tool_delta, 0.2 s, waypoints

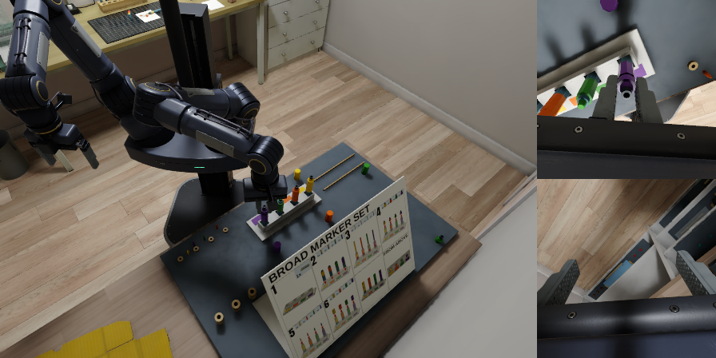R -518 648 564, 0 100 0, 100 0 -9, 110. L 0 755 489, 0 100 0, -99 0 -12, 19. Base. Camera 1726, 1 78 62, 100 -2 0

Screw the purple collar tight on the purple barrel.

R500500501 L500500500500500555497 B500500500
